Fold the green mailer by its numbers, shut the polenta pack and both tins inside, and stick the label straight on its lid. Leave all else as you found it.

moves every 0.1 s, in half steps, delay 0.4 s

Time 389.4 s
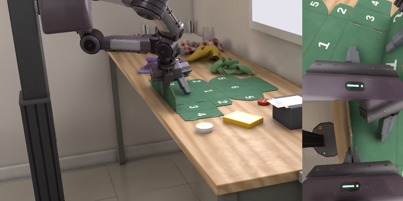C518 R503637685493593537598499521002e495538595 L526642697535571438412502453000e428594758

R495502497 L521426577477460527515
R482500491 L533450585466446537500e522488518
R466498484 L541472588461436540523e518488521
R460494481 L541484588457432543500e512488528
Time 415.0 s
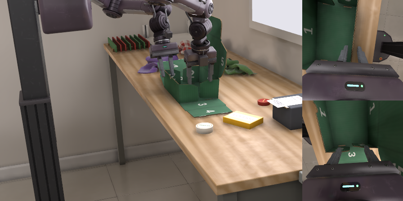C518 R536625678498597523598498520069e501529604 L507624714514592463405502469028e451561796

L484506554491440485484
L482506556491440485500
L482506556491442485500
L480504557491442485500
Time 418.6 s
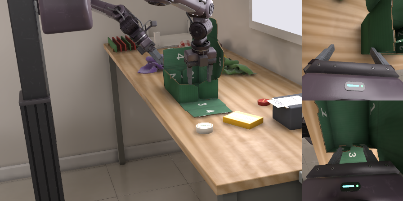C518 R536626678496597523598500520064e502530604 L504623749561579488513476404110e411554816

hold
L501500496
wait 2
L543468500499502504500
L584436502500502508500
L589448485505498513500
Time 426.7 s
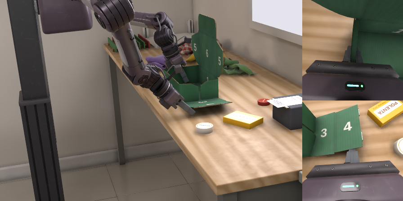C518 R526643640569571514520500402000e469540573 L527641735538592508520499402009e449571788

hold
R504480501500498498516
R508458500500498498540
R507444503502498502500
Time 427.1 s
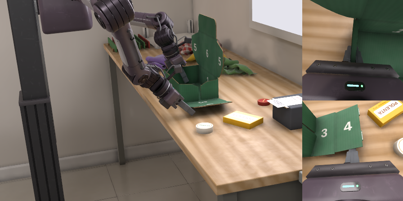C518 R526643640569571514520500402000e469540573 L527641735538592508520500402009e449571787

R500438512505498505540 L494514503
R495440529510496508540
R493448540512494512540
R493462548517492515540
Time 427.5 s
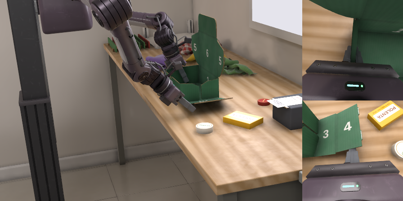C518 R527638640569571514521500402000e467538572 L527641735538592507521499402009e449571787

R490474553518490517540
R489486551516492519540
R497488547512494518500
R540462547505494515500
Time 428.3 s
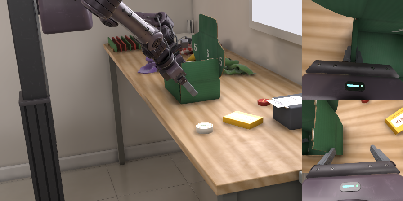C518 R525622655552578534527522406110e463530569 L527641735538592508521500402009e449571787

R502550555478506502500e578530589
R501558535480504502500e555532575
R499558518482504501500e540526561
R501552506486504501500
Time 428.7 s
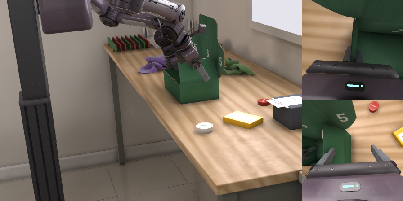C518 R537614668545585528525518405109e482531580 L527641735538592508521500402009e449571787

R504544501490502502478
R503534506494502503500
R500524512496502503460
R502528512497500507460
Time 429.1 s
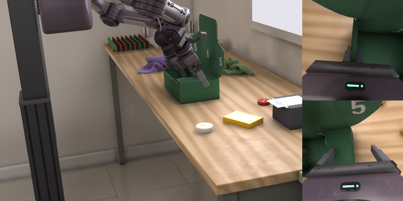C518 R538626676543589514522504403110e495537596 L527641735538592508521500402009e450571788

R503536506498500509460
R502534502497500507460
R500524500497500505460
R498512498498500502460
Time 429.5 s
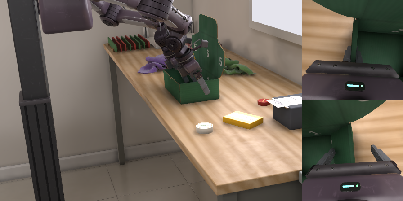C518 R539634678541591509520500402108e498541603 L527641735538592508521500402009e450571788

R498504500500500500460
R500500500500500498460
R502498500500500498472
R501498496498500500500
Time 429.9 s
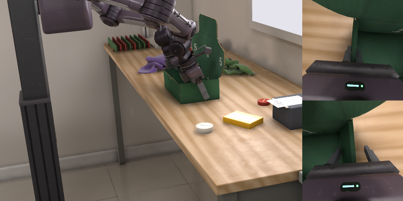C518 R539640678537593508520500402070e499543605 L527641735538592508521500402009e450571788

hold
hold
R503500493498500498490
R503500493498500498490
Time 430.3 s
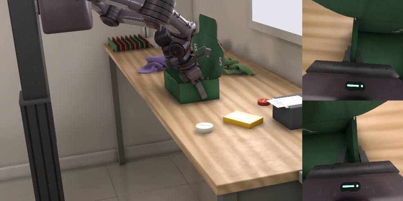C518 R539640679537593509521501402029e499544605 L528641734538592507520500402009e450571787

R501498496496500499490
R500498498496500499490
R500498502498500498492 L495514505
R498498502498500498493
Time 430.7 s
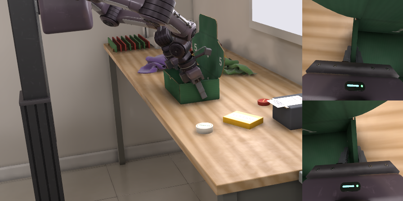C518 R539640678536593509521501402022e499544605 L527641734538592508520500402009e450571787

R499498504498500498495
R499496506498500500495
R499498506500500500495
R499506506e503500507
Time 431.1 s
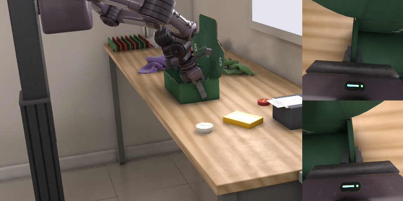C518 R539640677537593508521501402010e499544605 L527641734538592508520500402009e450571787

R499514506e504502509
R499522506e504504509
R499528506e500514510
R499534506e500516508
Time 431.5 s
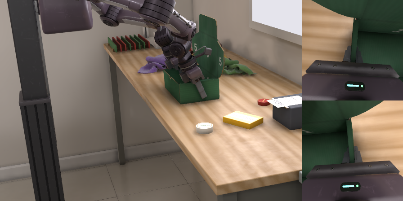C518 R539640677537593507520500402009e499544605 L527641735538592508520500402009e450571787

R499536506
hold
hold
hold
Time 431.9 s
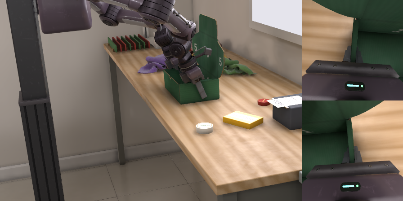C518 R539641677537593507520500402009e499543606 L527641735538592508520500402009e451570787

R499522504500500502523 L496512499500500502523
R498512502 L497510496
R498510502
R497508505 L495506497498500500500
R491492504507498503500 L489492496492502500500
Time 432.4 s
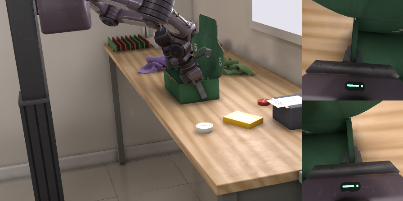C518 R540641677537592507520500402009e499543606 L527641735538592508520500402009e451571787

R484462499517496503500 L481464496485504497500
R473432495528494507500 L470432494473506495500
R468408490534494508500 L466408494466506492500
R481396483523496504500e461452436 L473394505479506496500e480468543
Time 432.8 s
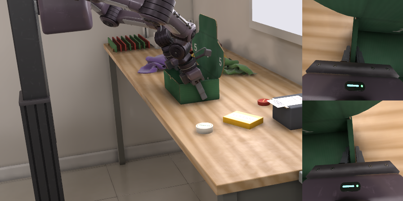C518 R539642678537593507521500402024e499544606 L527642734537593508520500402021e450571787

R501400473506498501507 L480394524494506499507e513446534
R523432441496498499500 L473424562507510503500e501420557
R533468406493498497514 L455462596511516506512e467414572
R534488390493498495500 L444480613513518506500e434430568
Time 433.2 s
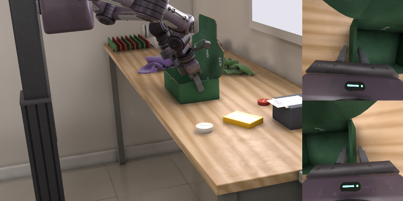C518 R535628676532591526524519405032e491538591 L522629733540591489516481403032e442569796

R536496389491498496508 L438486614515518505506
R558498407489498496500 L438488612515518505500
R582500437489498494506 L447490606513518506500
R601500485491498494500 L470496567
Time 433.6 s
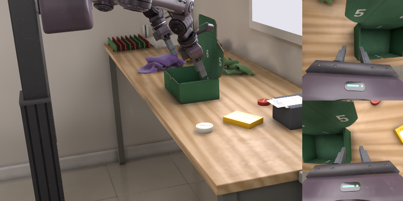C518 R540613660533591527526519405046e479528577 L514612749537592488507484401044e435550812

R608500524491498496506 L492500522502504502500
R612500544491498496500e585504583
R607500549491500494508e579502591
R603506549493500493500e570508599
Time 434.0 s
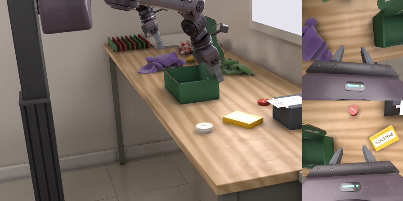C518 R554613642536591520528510405060e481528579 L502609772533594493494495400050e419541819

R592522545493498495500e561516606
R565558532e545532597
R536590519497500496500
R514584508
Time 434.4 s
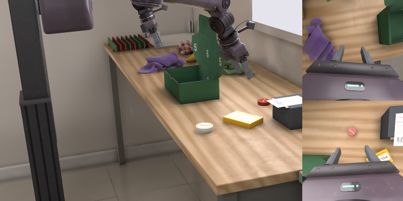C518 R579613651538591515529504405074e498529598 L503609773532594493493495400050e419541820

R500558500
R495528497
hold
hold
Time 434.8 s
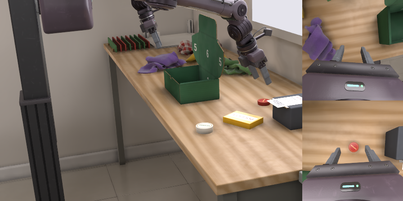C518 R592625657540591513531500405074e504535611 L502609773533594493493495400050e419541820

hold
hold
hold
R495500497 L498498500
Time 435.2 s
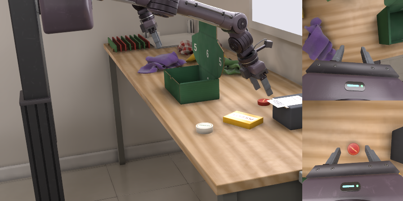C518 R592633657540591513530500405074e504539614 L502609773533594493493495400050e419541820

L496498501
hold
hold
hold
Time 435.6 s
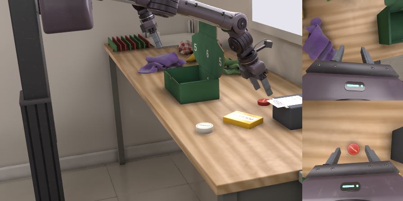C518 R592633657540591513530500405074e504539614 L502609773532594493493495400050e419541820

R498516498
R499534496
R499538496
R498530498
R498520498
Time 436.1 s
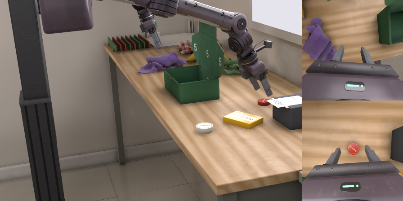C518 R592633657541590513530500405074e504540614 L502609773532594493493495400050e418541820

R496512499500500500462
R496506499
hold
R498500498
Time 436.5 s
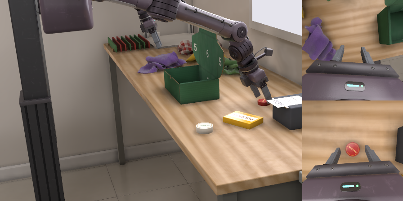C518 R592641657540591513530500405074e504544617 L502609773532594493493495400050e419541820

hold
hold
hold
hold
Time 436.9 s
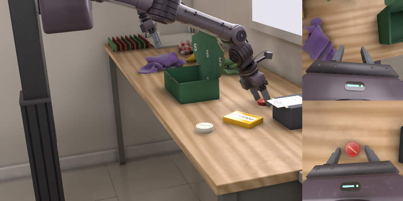C518 R592643657540591513530500405057e504545618 L502609773533594493493495400050e418541820

R496498499500500500492
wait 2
R498468498
R498432498e506462480
R498402498e505446473
R489388498
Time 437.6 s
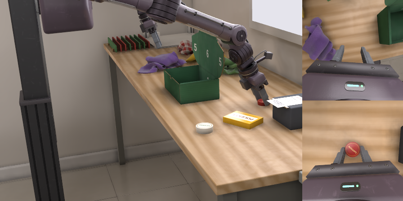C518 R592643657540591513530500405044e504545618 L502609773532594493493495400050e418541820

R465396486504496501500
R436420474511492502500
R409454461517490503500
R393484453521488504500e423490395
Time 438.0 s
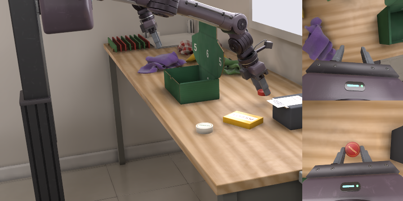C518 R592627657541590513530500405044e503534610 L502609773532594493493495400050e418541820

R387500453521486504500e414490404
R385502453521486504500
R384502457521486504500
R388500469517486503500
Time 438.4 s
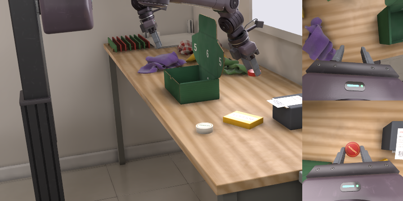C518 R580613652539590521535507406044e495530593 L502609773532594493493495400050e418541820

R407502516507488505500
R434504568495490505500
R465508603483490507500
R486508617477492507500e603516570
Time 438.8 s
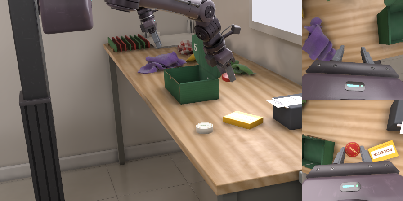C518 R555613642534586538543522413044e473528574 L502609773532594493493495400050e419541820

R493504622476494505500e611510589
R490502618478494504500e606508608
R488502616478494504500e600504625
R489506614478494504500
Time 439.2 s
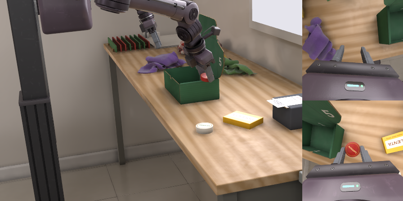C518 R540614657526589537550520416044e480529578 L502609773532594493493495400050e419541820

R490526608478494504500
R492550593482494503500
R495582556490496502500
R496602519
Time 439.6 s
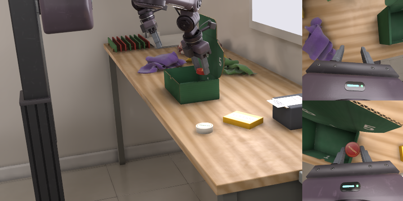C518 R539615683522595522554508416044e501531604 L502609773532594493493495400050e419541820

R496588499e494542523
R497560494e497522515
R497534496e498514511
R498518498500500500515
